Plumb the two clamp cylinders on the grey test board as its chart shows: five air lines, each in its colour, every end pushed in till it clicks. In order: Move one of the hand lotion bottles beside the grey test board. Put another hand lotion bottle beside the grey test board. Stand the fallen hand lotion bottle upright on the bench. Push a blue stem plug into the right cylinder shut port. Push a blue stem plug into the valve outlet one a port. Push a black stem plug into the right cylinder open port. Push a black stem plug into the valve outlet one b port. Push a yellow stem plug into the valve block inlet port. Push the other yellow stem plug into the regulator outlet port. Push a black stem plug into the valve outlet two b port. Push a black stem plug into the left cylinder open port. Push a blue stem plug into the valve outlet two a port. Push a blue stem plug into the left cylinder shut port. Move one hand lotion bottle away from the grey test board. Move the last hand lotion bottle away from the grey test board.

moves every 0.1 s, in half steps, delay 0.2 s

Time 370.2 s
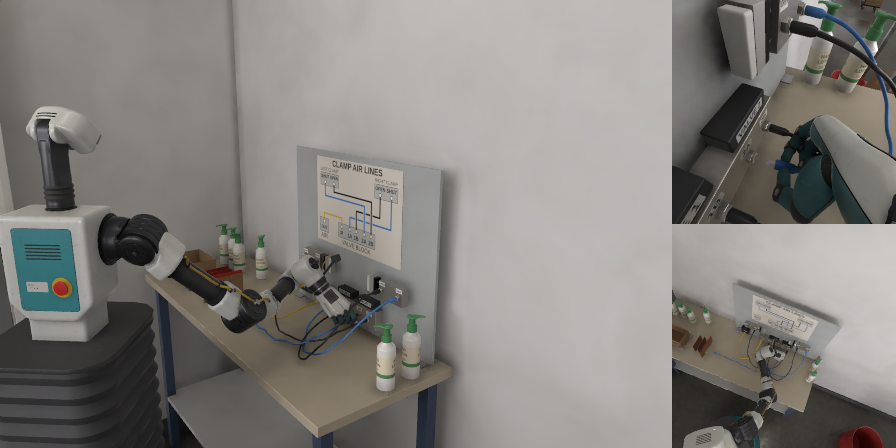C515 R508686651532588535558511419001t516535606i519556608m506545563r490543556l478542551e434648587

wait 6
R506498506500500498500
R515500511
R515498511
R509496507
R502496502
R500494500
hold
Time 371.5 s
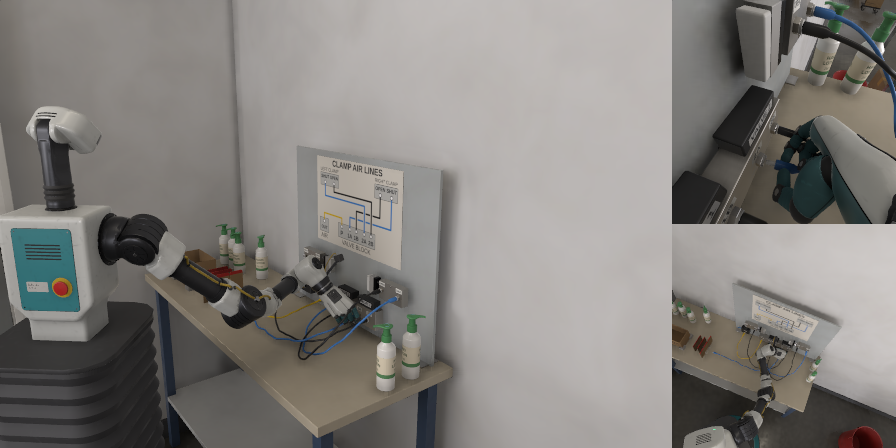C515 R511687654533588535558510419001t516535606i519556608m506545563r490543556l478542551e433646592

R500492500
hold
R500494502
hold
Rt502508497i501492496
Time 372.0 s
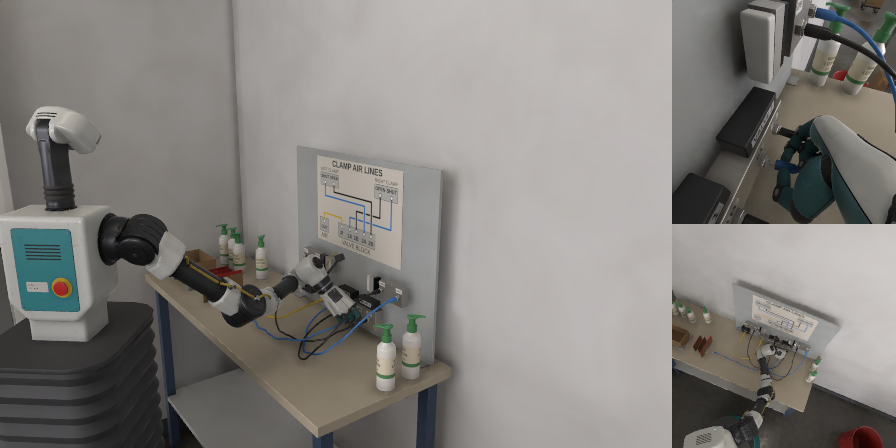C515 R511686654533588535558510419001t516535606i519556608m506545563r490543556l478542551e433646592

Rt502509496i501490495
Rt502510495i501489494
Rt502512494i502488493
Rt503513494i503487492
R498494500500504500500t504519489i504482487
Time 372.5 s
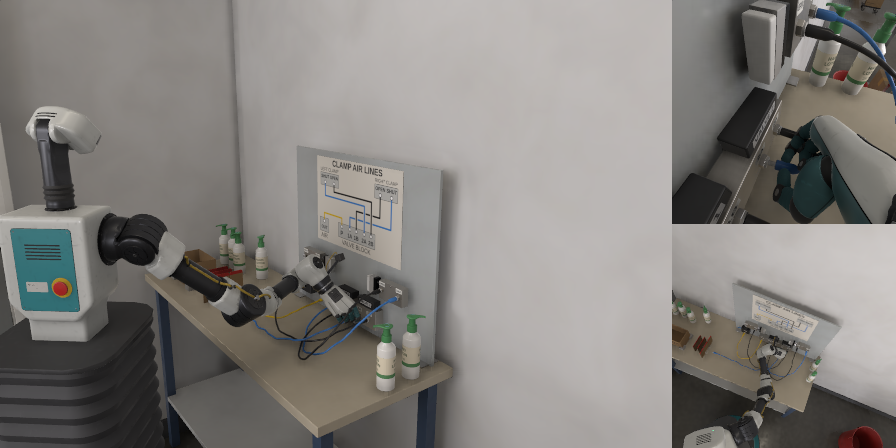C515 R511686654533588535558510419001t515535606i519556608m506545563r490543556l478542551e433646592

R498492504500512498500t504520488i503481486
R500492506500516498500i504480486
R502492506502514498500
R507492508502512498500
R509492507502512498500i504480485
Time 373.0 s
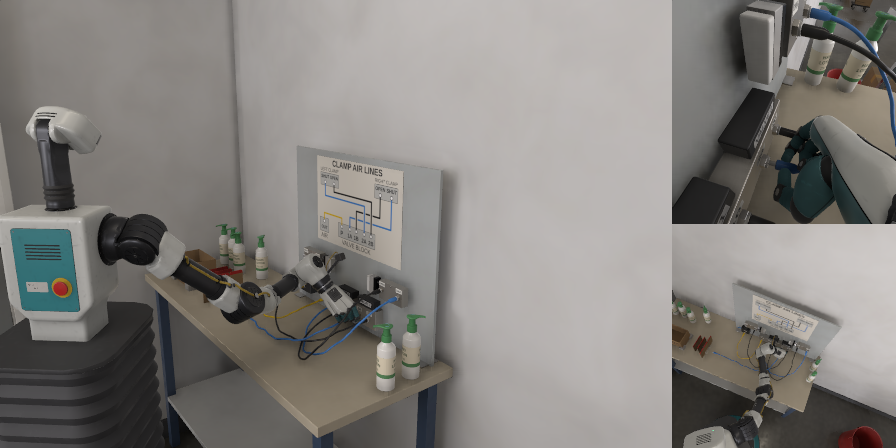C515 R511686655536588532552510415000t515535606i519556608m506545563r490543556l478542551e431644597

R511492509502514498500
R511492509502514498500
R511492511502514498500
R511492511500514498500
R511492511500510498500
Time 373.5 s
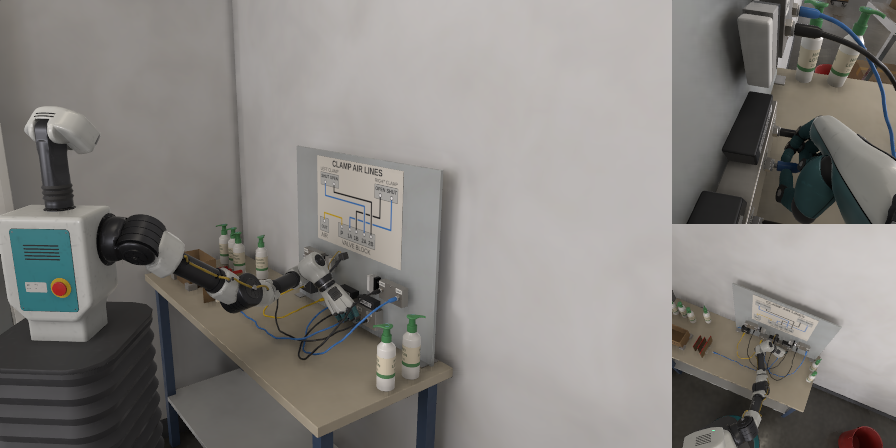C515 R513686655540587528541510410000t512536606i519556608m506545563r490543556l478542551e429640606

R509494509
R509494507502502498500
hold
hold
R509492507
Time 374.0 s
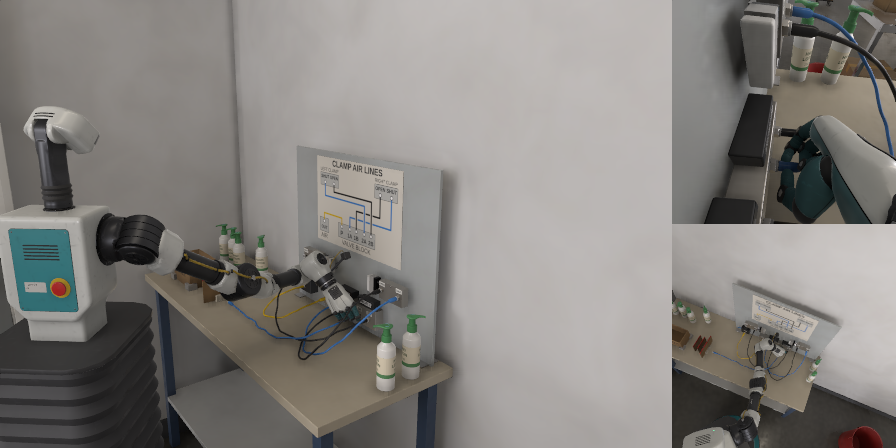C515 R514686656543587525535510407000t511536605i519556608m506545563r490543556l478542551e428636611

R509492509
R511492509
hold
hold
hold
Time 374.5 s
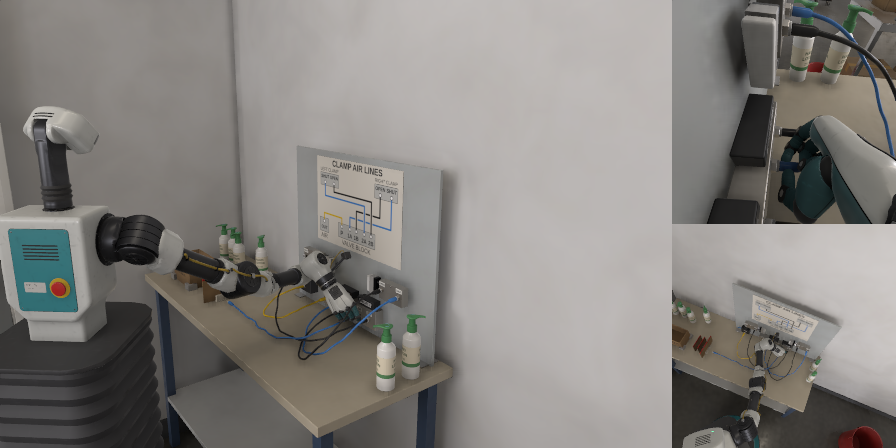C515 R514686656543587525535510407000t510537605i519556608m506545563r490543556l478542551e428635612

R502492502t509517490i504482488
R494492496t509516491i503483489
R492494497t509515492i503484490
Rt508515492i503485490
Rt507510495i502491493m500499503r500499502l500499501
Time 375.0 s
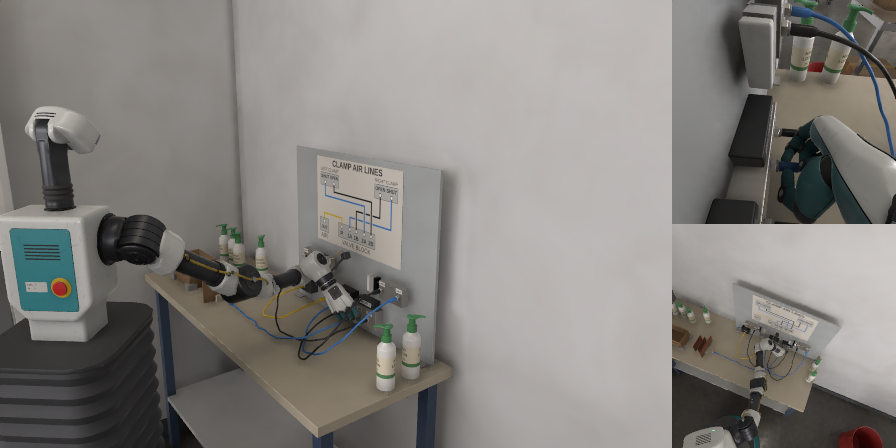C515 R514686656543587526536510407000t512536606i519556608m506545563r490543556l478542551e429638609

Rt506500500i500502498m500499506r500498506l501499503
Rt504493501i497510499m500499510r500499506l501498507
Rt503491502i496511500m500499508r500498507l500499504
R498496496500502500500t502491502i498509500m500500505r500499505
Rt501496500i499503501r500499503l500500502
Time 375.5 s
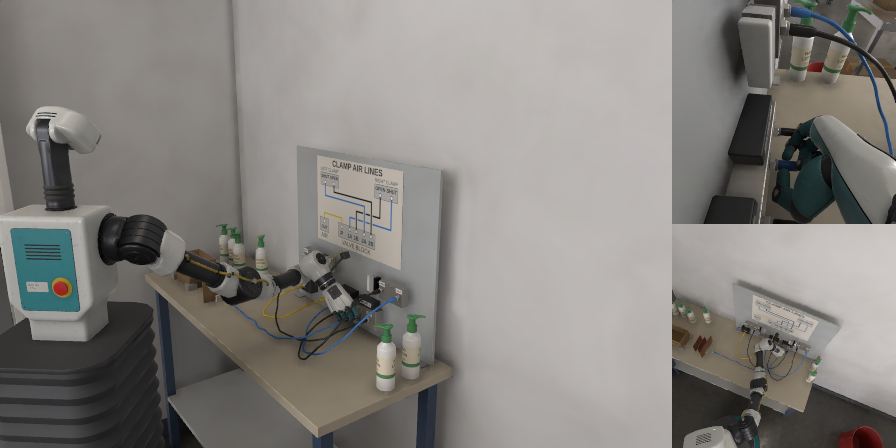C515 R513686657543587526536510407008t517530607i518564607m506543572r490541563l479540556e429638609

Rm500501502r500500502
R496494496i500499500
R489484493l500500501
R485472489
R481460485
R479458486
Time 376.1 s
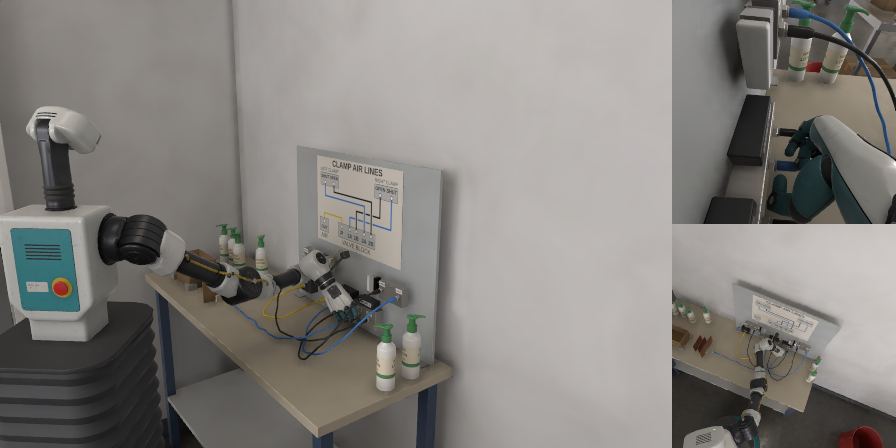C515 R512684656543587525535510407014t518526607i517567608m506544575r490540566l478540559e429640606

R483470489l501499501
hold
hold
hold
R488480499500494500500
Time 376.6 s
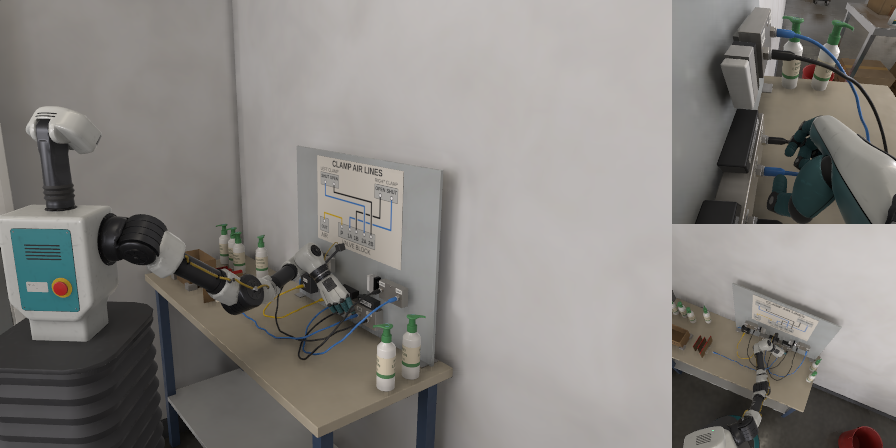C515 R509678654543587525535510407014t518526607i517567608m506544575r490540566l479539560e430642602

R476464500500488498500
R464462505502478496500
R459472511502470496500
R455480516500466496500
R453484518500462496500
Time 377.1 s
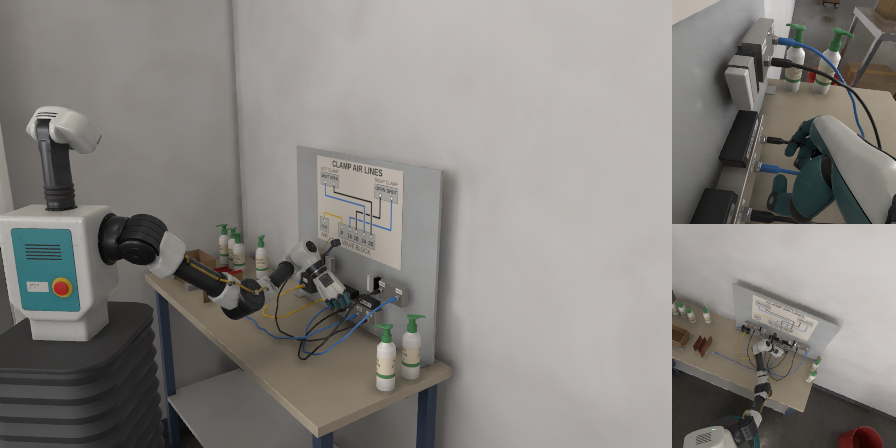C515 R505673655542586530545510411014t518526607i517567608m506544575r490540566l479539560e431646595

R449488520500460496500
R447490518500460496500
R445492516500460496500
R443492514500462496500
R441490513500460496500
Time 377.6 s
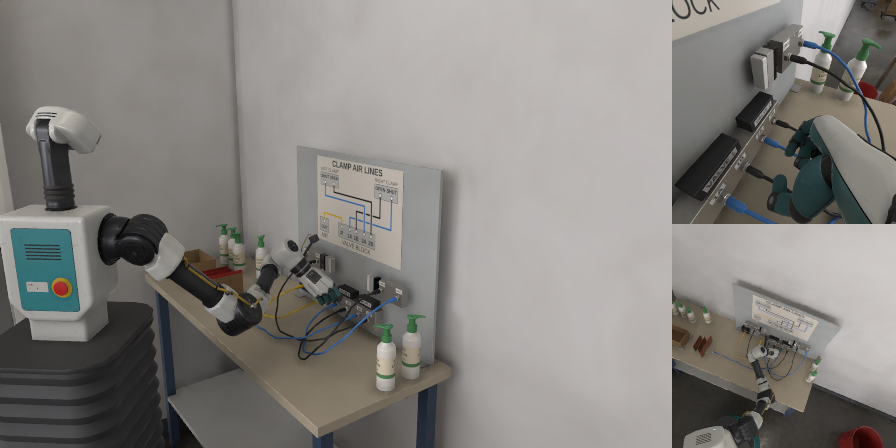C515 R492670660532585542572507431014t518526607i517567608m506544575r490540566l479539560e430652584

R439488511502460496500
R439488511502460496500
R439488511502462496500
R439488513500462496500
R441486517500460498500
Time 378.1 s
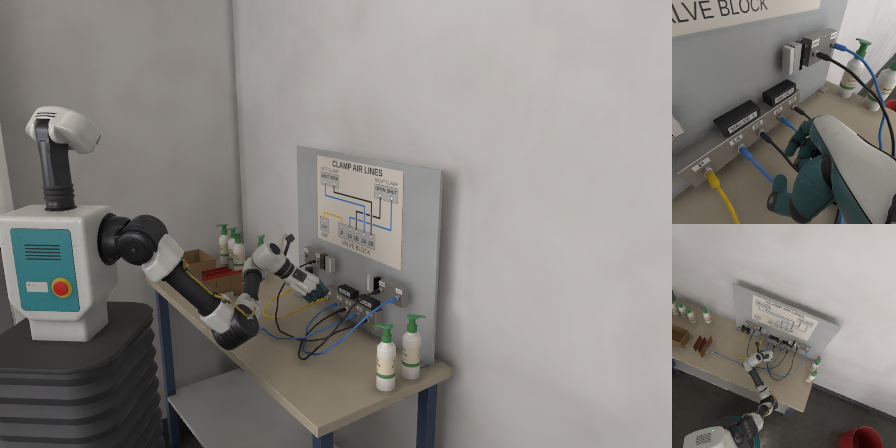C515 R477668664519583552591504460014t518526607i517567608m506544575r490540566l479539560e429655574

R439484521500460500500
R439480521498460500500
R440476523498460500500
R440474523498460498500
R440472523498460498500
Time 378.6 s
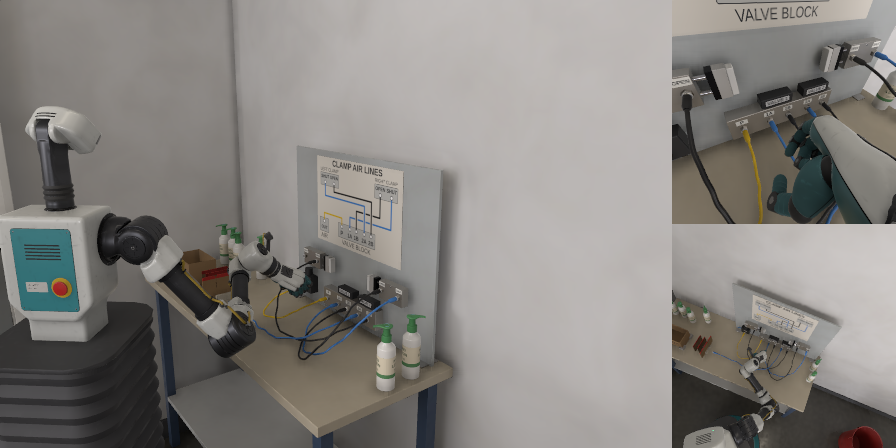C515 R462665669502584555600502493014t518526607i517567608m506544575r490540566l479539560e429657570

R441470521498462498500
R443468520500462498500
R445470518500462496500
R451472514502468496500
R461476509502474496500
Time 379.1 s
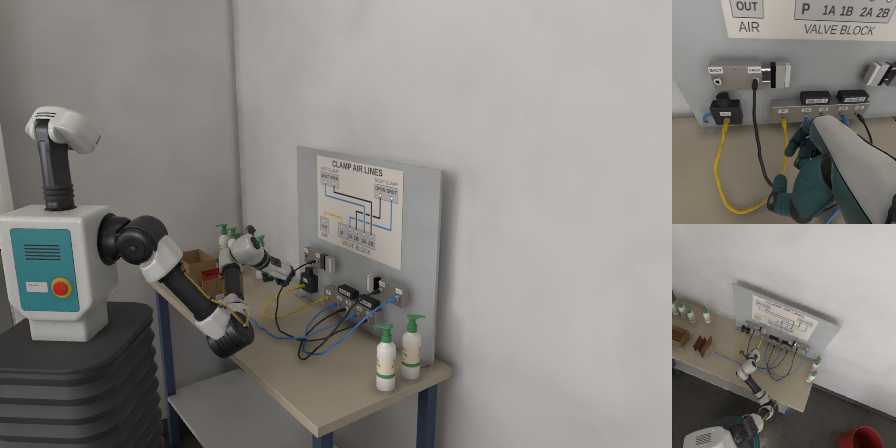C515 R447659674486585551596500527014t518526607i517567608m506544575r490540566l479539560e427657572

R476486506
R490492503
hold
hold
hold
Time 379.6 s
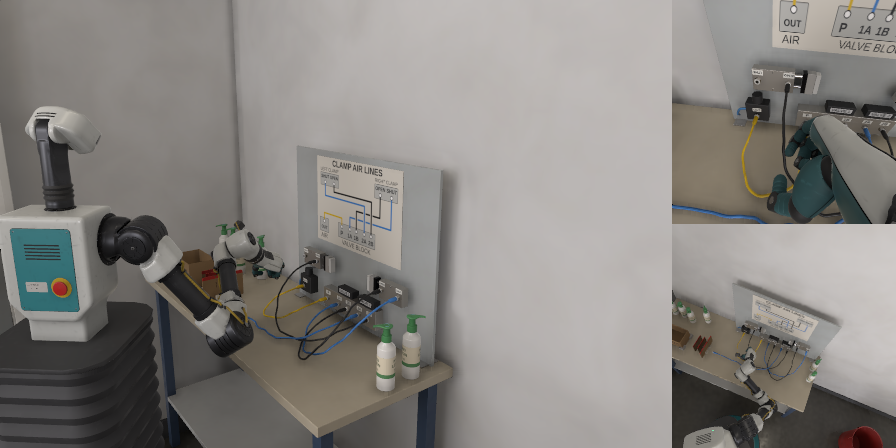C515 R440655676480585549591498540014t518526607i517567608m506544575r490540566l479539560e427658572

hold
R496498500
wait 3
B502502499
B507507494
R496498502 B514515488
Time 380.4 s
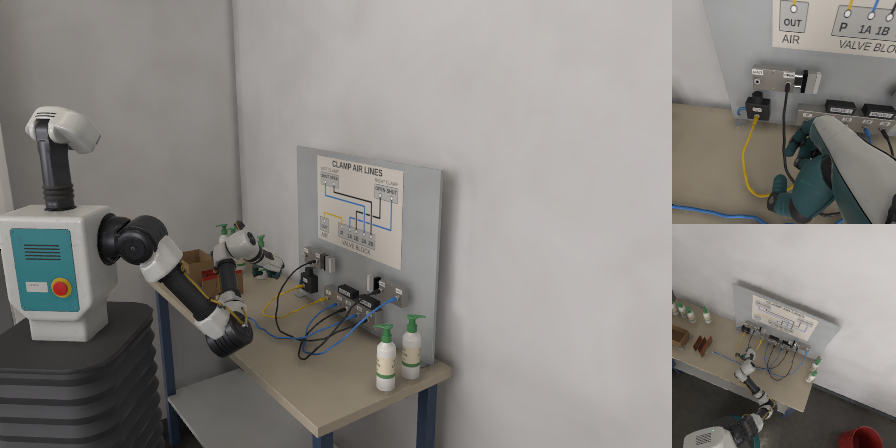C515 R440655676480585549591498540014t518526607i517567608m506544575r490540566l479539560e426658573

B521523482
B529531476
B535538471
B540543467
B544546464
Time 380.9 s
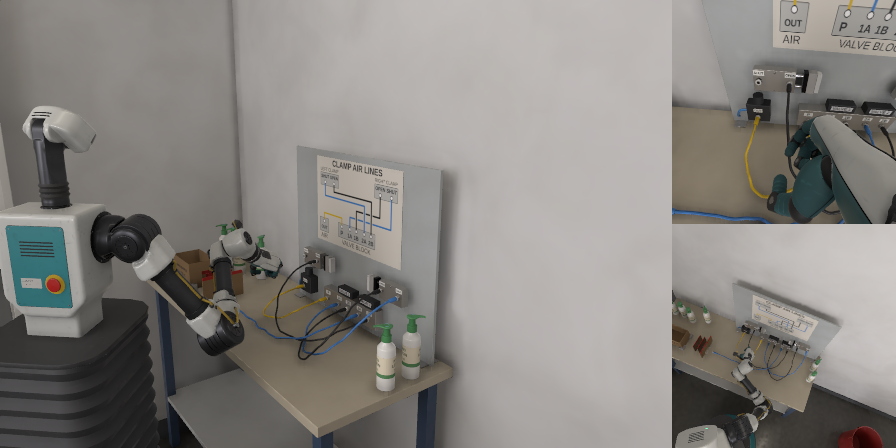C515 R437655680483585550594498535014t518526607i517567608m506544575r490540566l479539560e414658580

B547548462
B548550461
B548550460
B546548462
R498498500500498500500 B544545464
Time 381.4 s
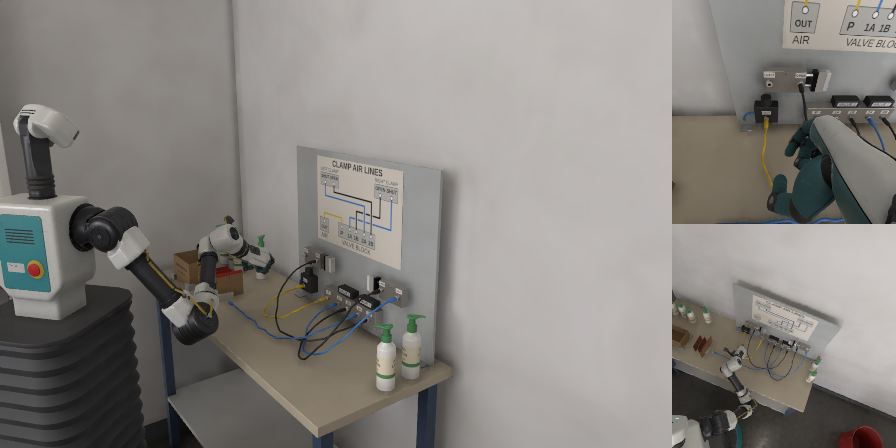C515 R429655691490585552598498522014t518526607i517567608m506544575r490540566l479539560e394658595

B540542467
B534536472
B528530477
B521522482
B514515488
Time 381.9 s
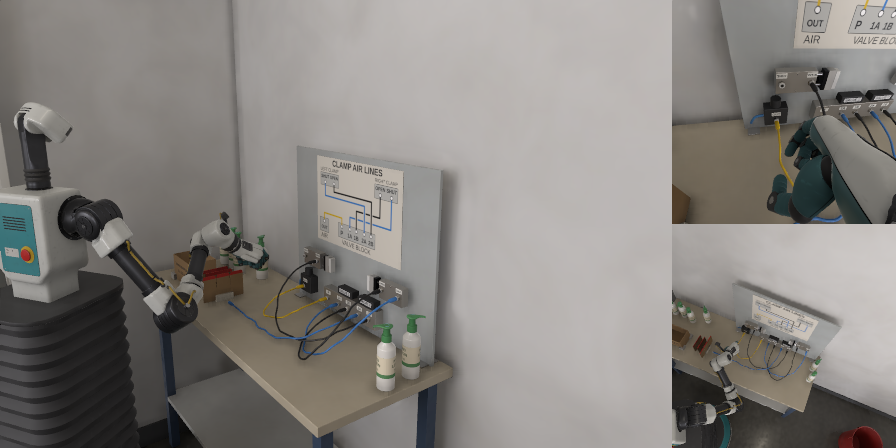C515 R424656704496585553599498510014t518526607i517567608m506544575r490540566l479539560e380657608

R500496496 B506507495
hold
hold
hold
hold
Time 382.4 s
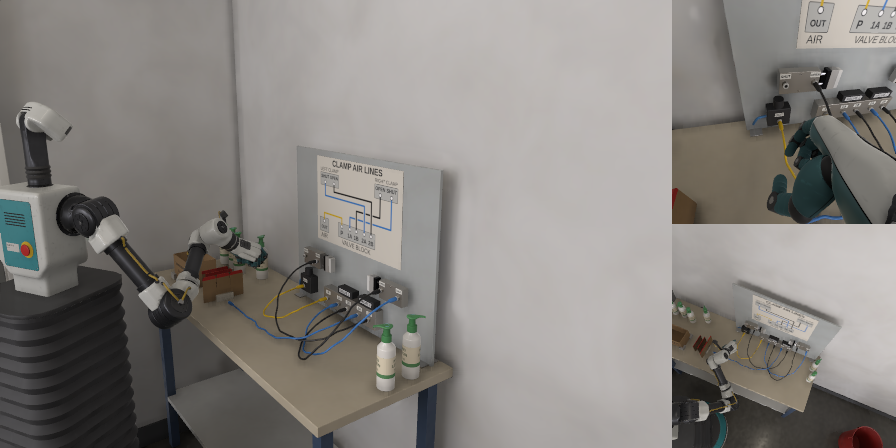C515 R424655705497585553600498508014t518526607i517567608m506544575r490540566l479539560e377657611

hold
R491522511500490500500
R487548517500480498500
R477576520500470498500
R468584521502466498500
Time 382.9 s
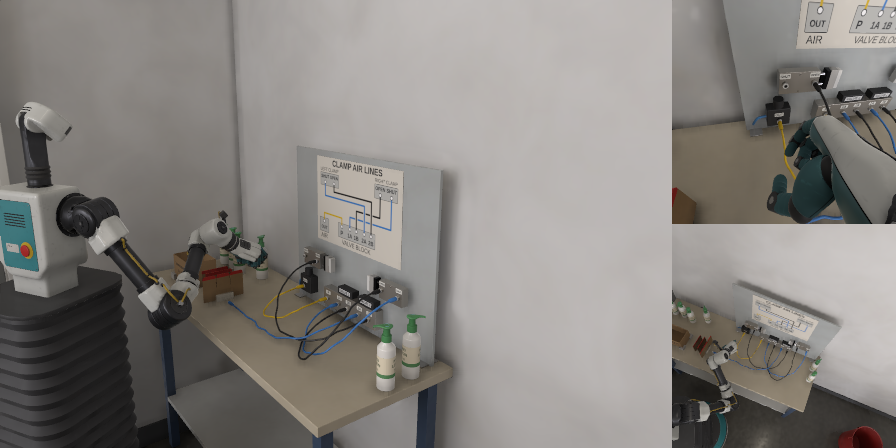C515 R423659706495585553599498512014t518526607i517567608m506544575r490540566l479539560e375658610

R452588522502462500500
R438582525502460500500
R425566536500460502500
R419548546500462504500
R428540548500468504500
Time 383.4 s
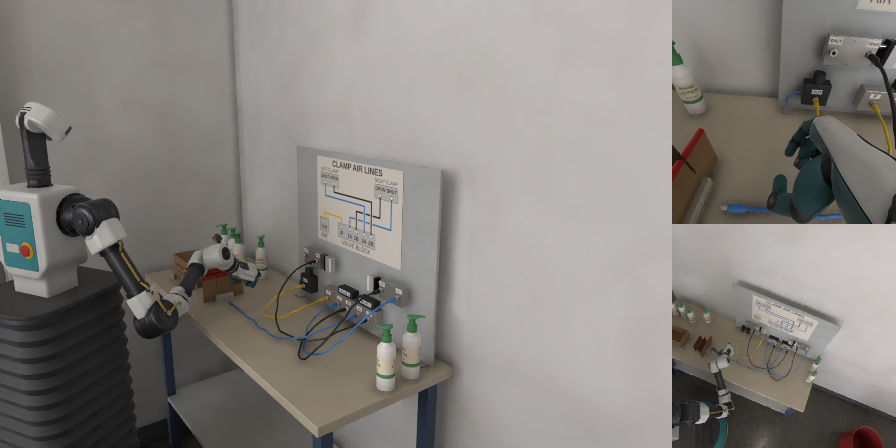C515 R411680711479585549590497543014t518526607i517567608m506544575r490540566l479539560e363665608

R443542539500474504500
R466542523500484502500
R483536509
R494520500
hold
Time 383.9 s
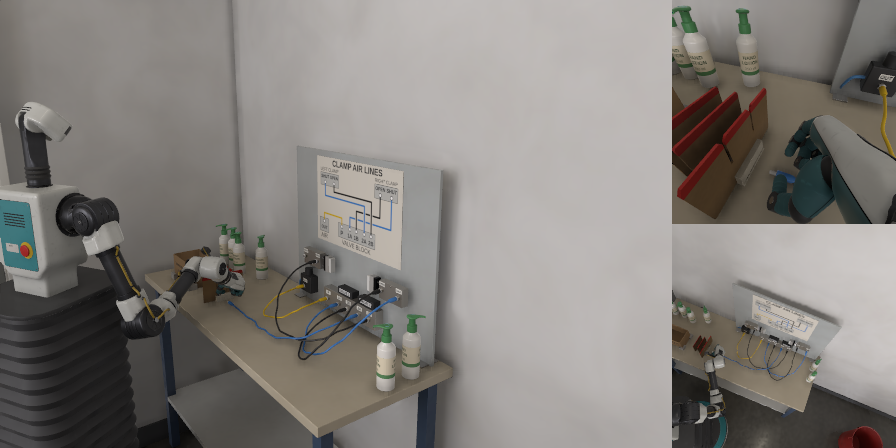C515 R397691720467584543579500562014t518526607i517567608m506544575r490540566l479539560e354669616

R498498500
hold
hold
R504514504t500502499i500498499m500500499
R510530505498502500500t500506498i501494498m500500497r500500498l500501498
R512540505t500503499i500498499m500500499r500500499l500501500
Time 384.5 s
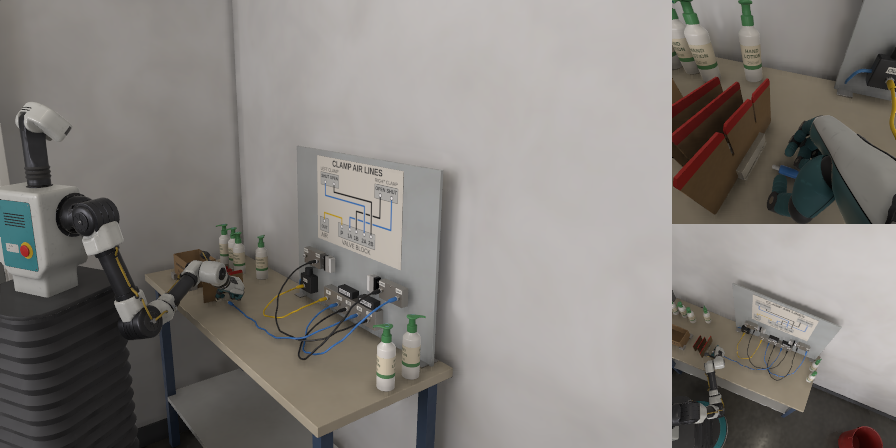C515 R397694720467584543579500562014t518527607i517567607m506544575r490540566l479539560e353669616

R508538505500502500500t500506498i501495498m500500498r500500498l500500498
R504530504t500499501i500499501m500500501r500500501l500500501
R500518502t501504499i501495499m500500499r500500499l500500499
Rt500498502i499502502m500500502r500500502l500500501
Rl500500501
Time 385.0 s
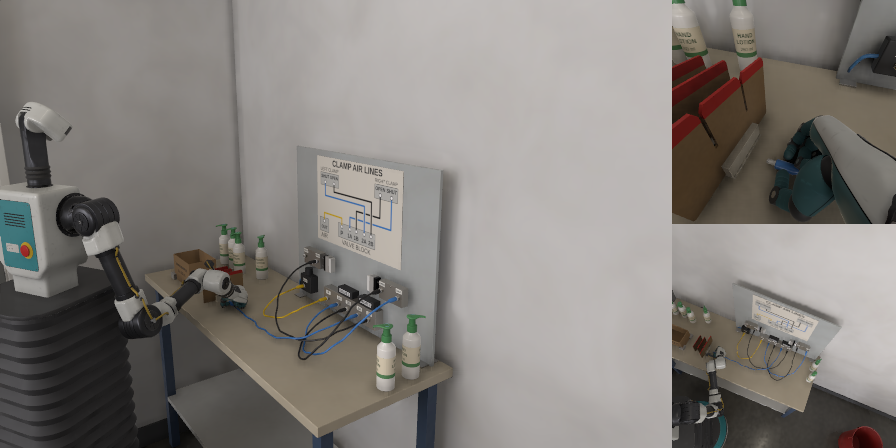C515 R399702721467584543579500561006t518532605i518561606m506544572r490540565l479539559e352670618

R498506498t499497501m500500503l500500502
Rt499498501i500496501
Rm500500501
Ri501495500
Ri501495500
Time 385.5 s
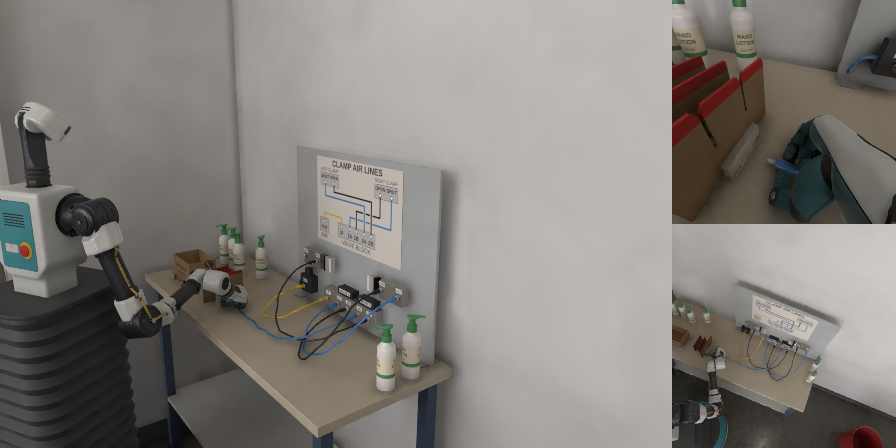C515 R399702721468584543579499561006t518531606i518561608m507544574r490540566l478539560e352670618

Ri501495500l500500499
Ri500497500
Rt500505498i500496497r500501499
Rt501511496i502492495m500500497r500500498l501500497
Rt501515494i503488493r500500497
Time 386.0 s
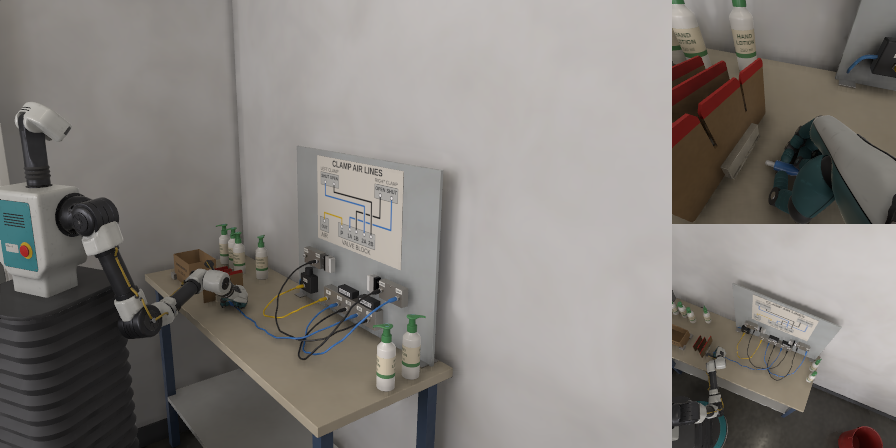C515 R399702721467584543579500561003t518531606i519555608m507544573r490540565l478539559e352670618

Rt501513494i502488493m500500497r500500497
Rt501513494m500500497r500500497l501500498
Rm500500497r500500497l500500498
R496500498500500502500i503487493m500500497r500500497l500500498
R496492498502500504500m500500497r500500497l500500498
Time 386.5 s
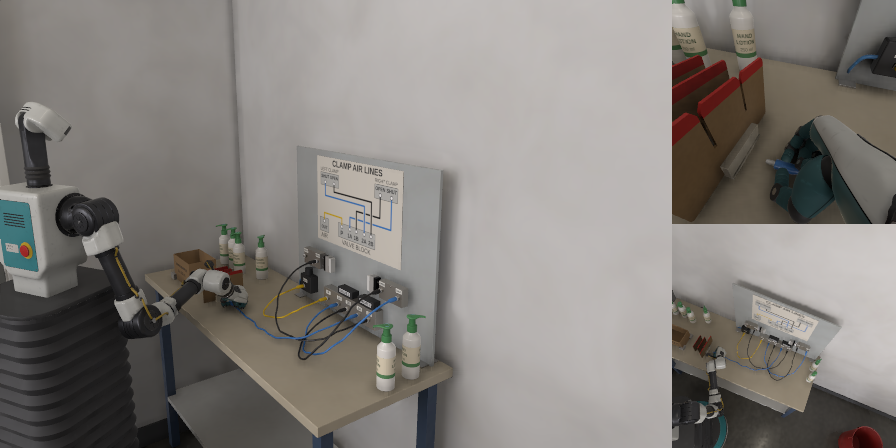C515 R399702721467584543579499561000t518534606i519555608m507544568r490540561l479540555e352670618

R496480498507500508500
R498470500513500511500t501511494i503489493m500500497r500501498l500501498
R498466500519500515500t500507497i501492496m500500497r500501498l500501498
R498464500523500518500t500506497i501494496m500501498
R498466500525500518500m500501499r499501499l500501499
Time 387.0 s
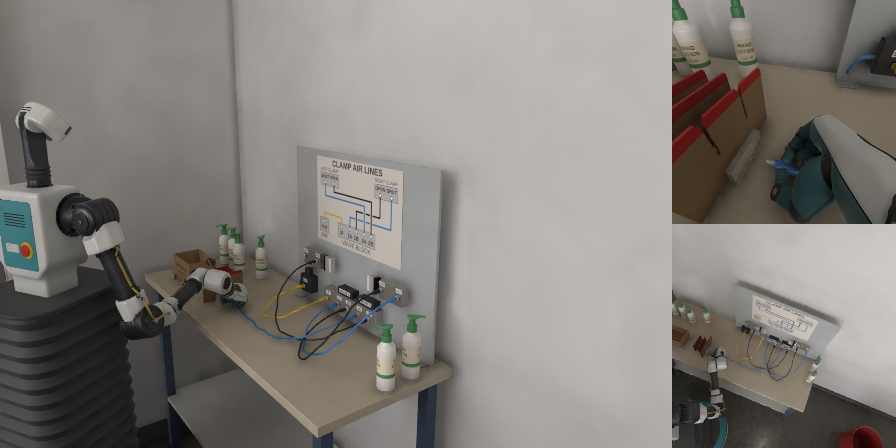C515 R399698722461578550579500561000t518534606i519555608m507544564r491541558l479540552e356668614

R498472500523500516500
R498480500517500513500r499501499l500501499
hold
hold
Rr500502499
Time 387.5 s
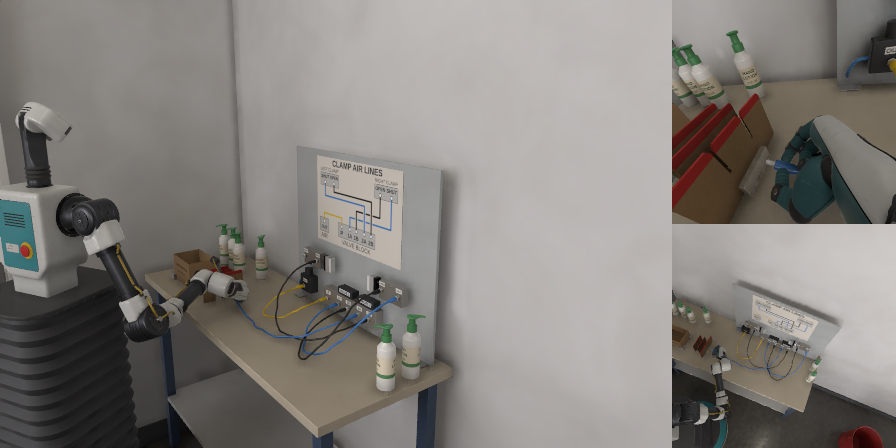C515 R399692722453563561579500561001t518534606i519556608m507545563r490542556l478542551e361666607

hold
R500496500
R510492499498506502500
R524486500494514504500
R538478499490524505500
R546474500487528507500
R552470500489534507500
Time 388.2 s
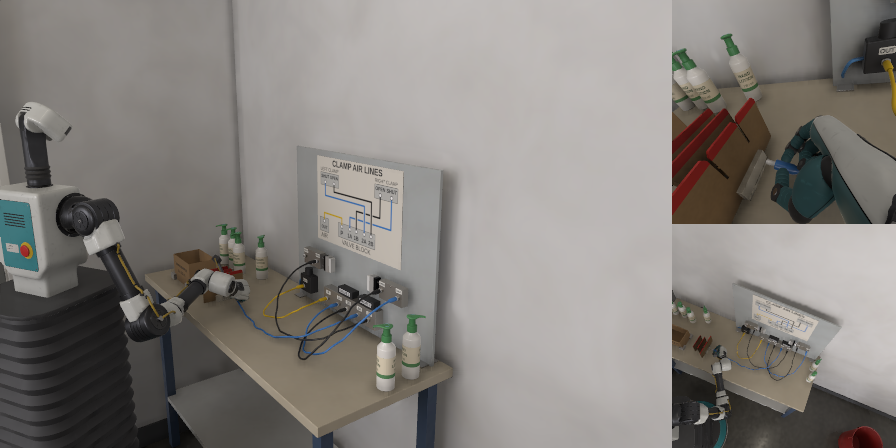C515 R402690722455564563583503556001t518534606i519556608m507545563r490543555l478542551e362665608

R558468499489536507500t501507497i502492496
R558468497490540505500t501506497
R560464497492540503500t501508496i502491495
R556466498494540502500t501509495i501490494
R556466498494540502500t501511495i501489494
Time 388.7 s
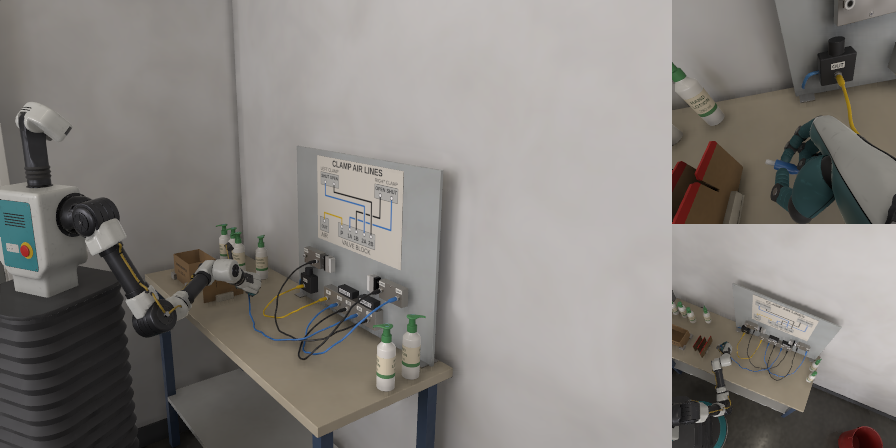C515 R417683722472568568595513527001t518534606i520556608m507545563r490543555l478542551e365664615

R554466498494540504500t502512494i502488493
R552466498492540505500t502513493i503487492
R550466500492540505500t501511494i502489493
R548470504490538505500t501512493i502488492
R547472506489538507500t501513493i501487492
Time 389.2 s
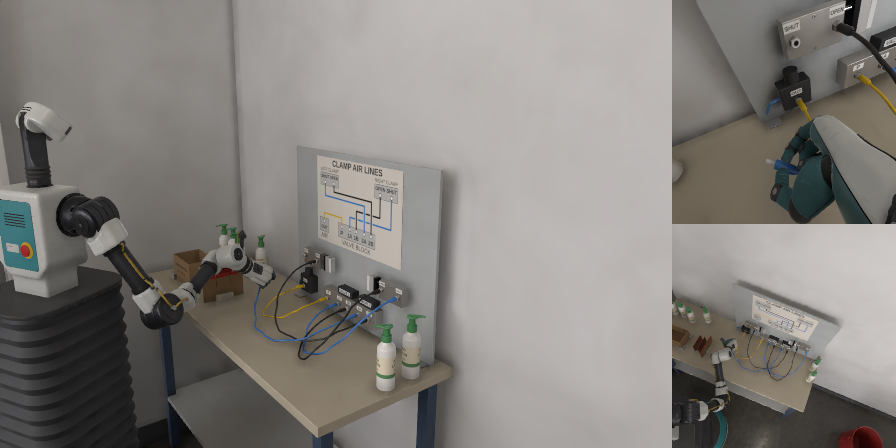C515 R433675721494571570598517492001t518534606i519555608m507545563r490543555l478542551e368663627

R545470507489538507500t502513493
R544470503489538507500
R544470501487538507500
R544466495487538507500
R542464493489538507500
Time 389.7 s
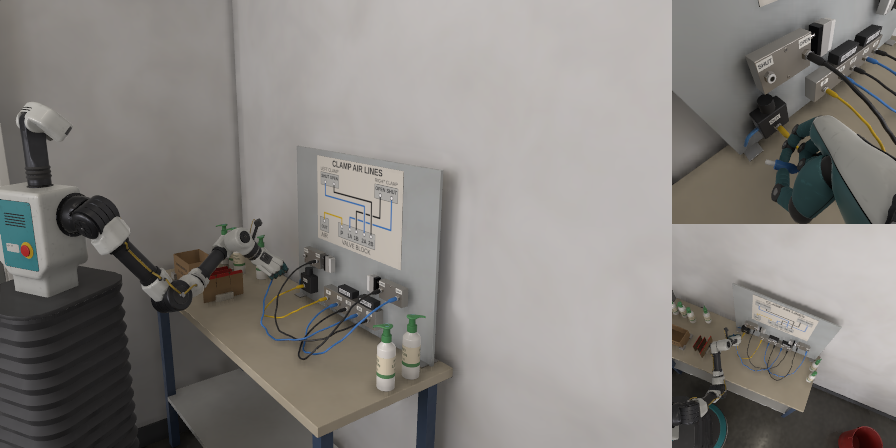C515 R446669722511577562589520459001t517534606i521555608m507545563r490543555l478542551e371656645

R541462489489538507500t503511494i500489493
R539462485489538507500t503510495i500490494
R533462483490534505500t503506497i499493496m500500499
R527466484490530503500t502506497
R519472486492522503500i500494497
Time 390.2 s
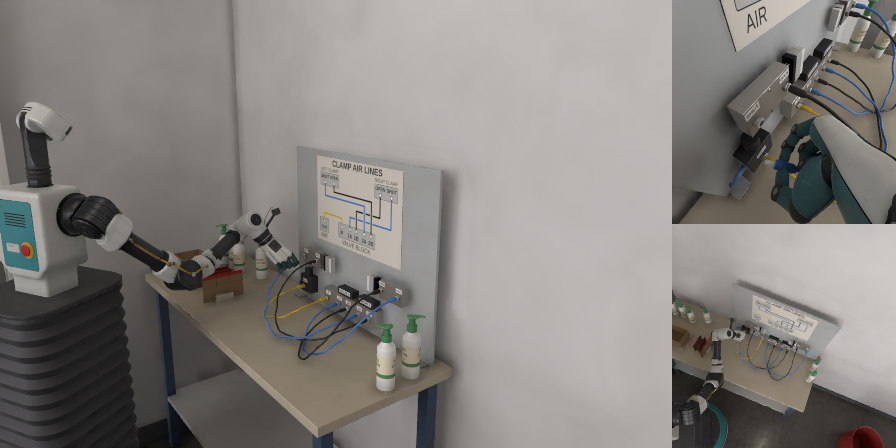C515 R457661719524584548569520431001t518534607i521555608m507545563r490543555l478542551e376643660

R511478489494516500500
R505486492m500500501
hold
hold
R496496498500500500500
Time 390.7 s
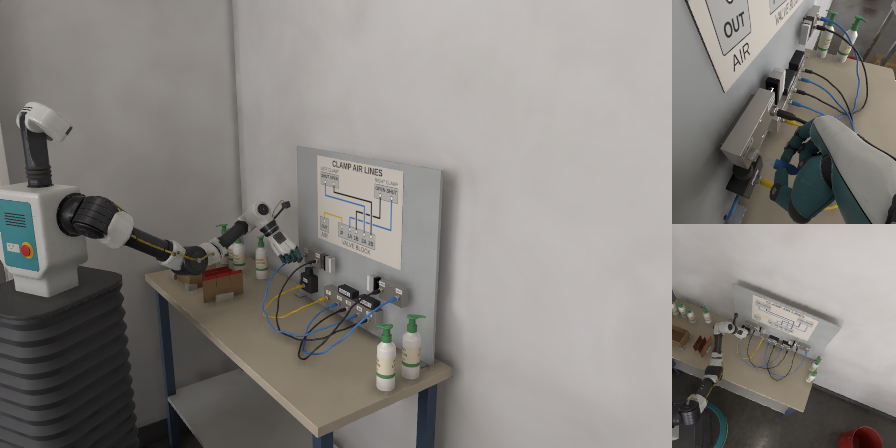C515 R462657716529587540558517420001t519534606i519556609m507545562r490543555l478542551e378638664

hold
hold
R498496500
hold
hold
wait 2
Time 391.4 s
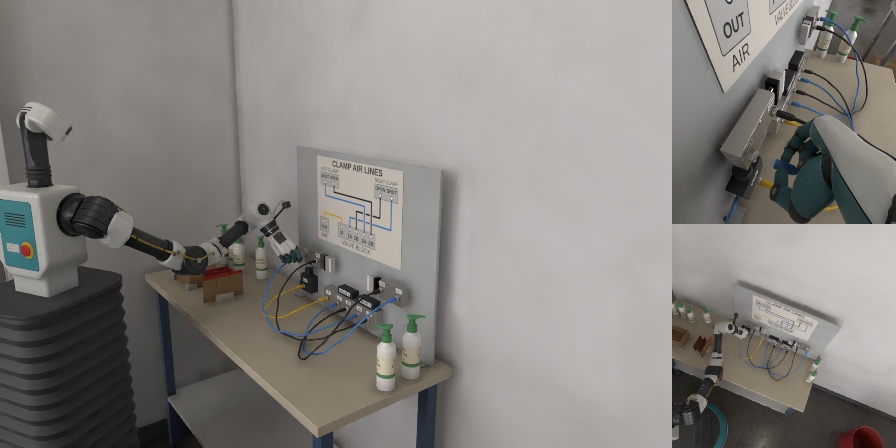C515 R462657716529587540558517420001t519534606i519556609m507545563r490543555l478542551e378638664

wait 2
R502496504500502500500
R509496507500502502500
R511496509
R508496505
R504494504
hold
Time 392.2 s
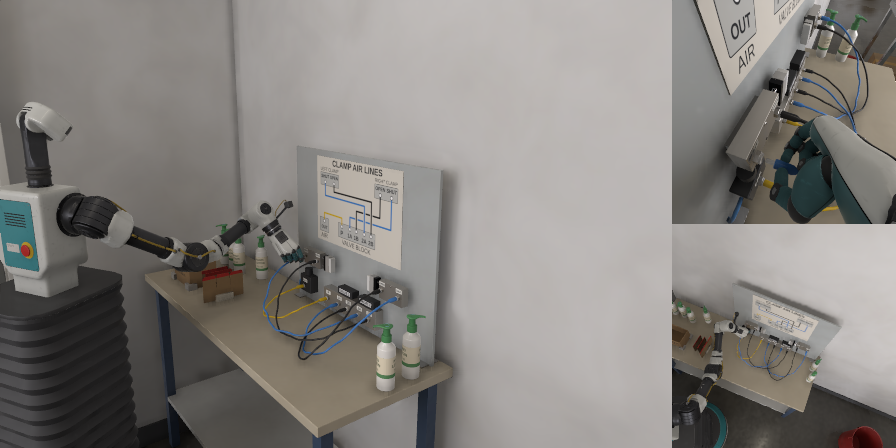C515 R464657718529587540557518420001t519534606i519556609m507545563r490543555l478542551e379634667

R498492500
R498492500
R498492500
R498492502
hold
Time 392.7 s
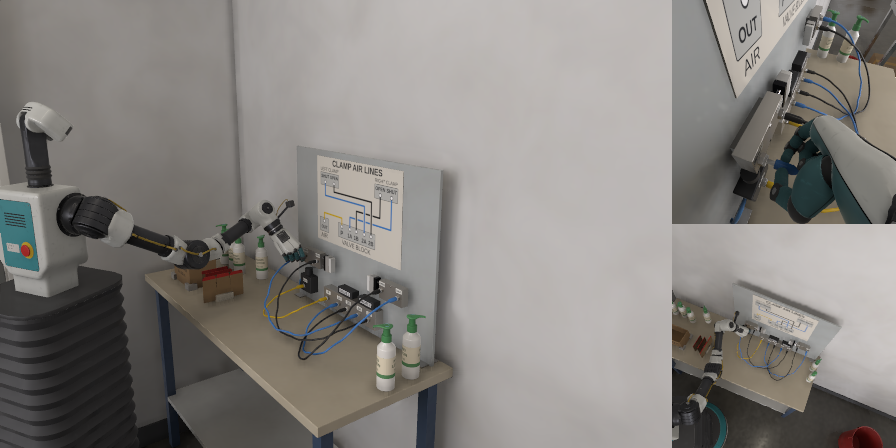C515 R465656718529587540557518420001t519534606i519556609m507545563r490543555l478542551e379634667

R498494500i501492495
Rt501508496i501491494
Rt501509496i502490494
Rt501510495i502489493
Rt502516491i504484489r500500501
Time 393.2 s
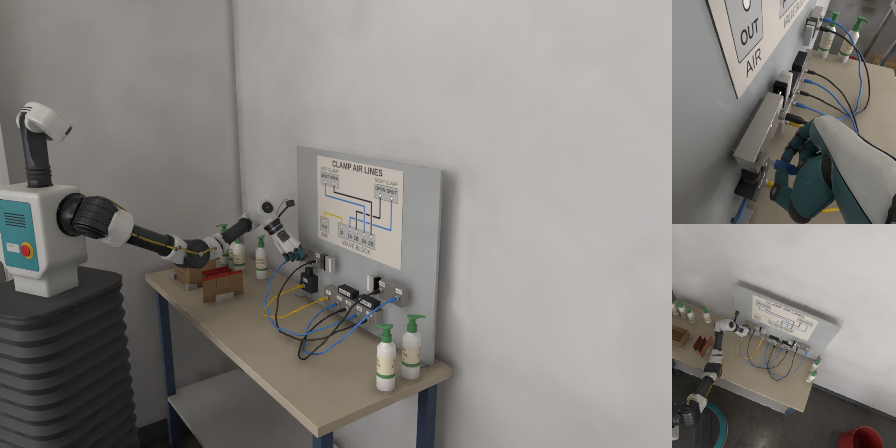C515 R465656718529587540557518420001t519534606i519555608m507545563r490543555l478542551e379633667

R500492502502502498500t502520488i501480484
R500490506500506498500t503520488i501479484
R502492504500508500500t504517491i503483488r500500499
R506494506500510500500
R509494507502512500500t504519489i504481487
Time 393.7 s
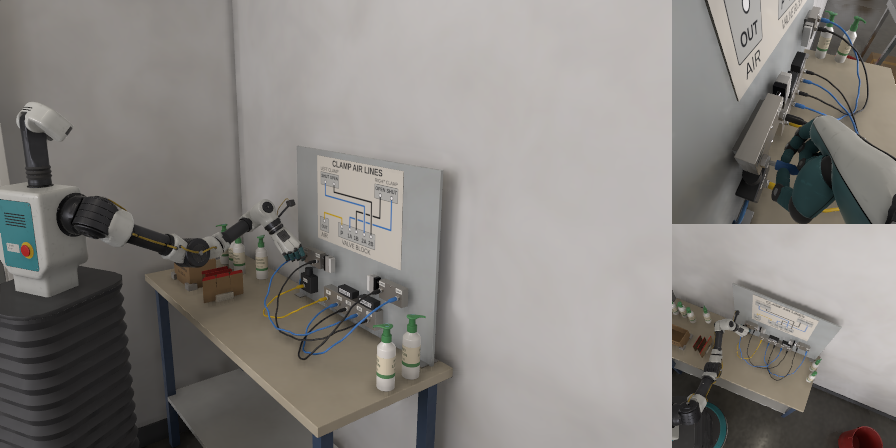C515 R465656719530587538554517418001t517534606i519555609m507545563r490543556l478542551e379631669

R509494509500514498500t505521487i505480485
R509492509500516498500
R511494509500516498500
R511494509502514498500
R511494509502510498500t505520488
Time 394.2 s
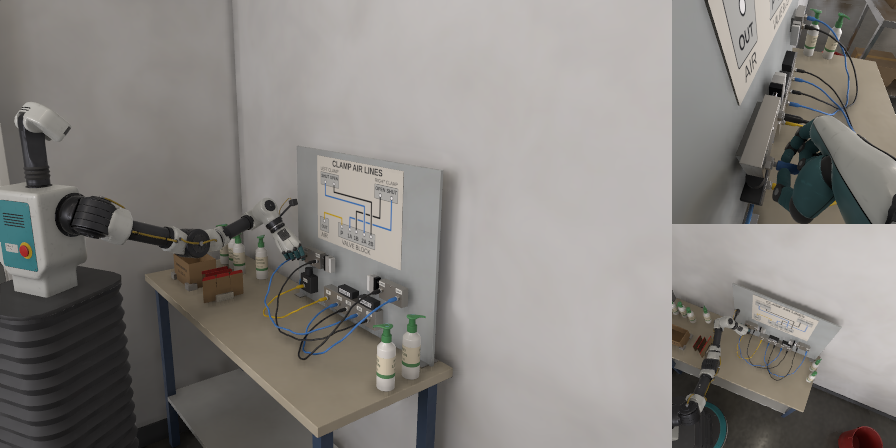C515 R466656720535587534544517412000t516535606i518556609m507545563r490543556l478542550e379624674

R513496509
hold
hold
R506494506
hold
